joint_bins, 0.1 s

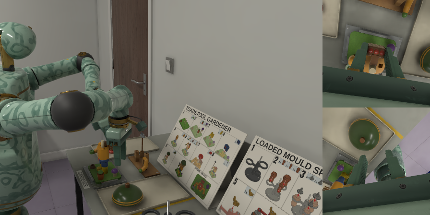R joints 129 58 -118 124 -107 95 -112, 410 -255 196, 0 1 -100, -57 -82 -1, 37. L joints 116 13 -110 114 107 -87 134, 433 14 150, 29 2 -96, 9 -100 1, 33. Torso joints 292. Base. Camera 194 -1164 654, 35 89 -29, 93 -37 1

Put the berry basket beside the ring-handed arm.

128 128 128 128 128 128 128 85 127 128 127 128 126 129 129 1 128 128 128 128
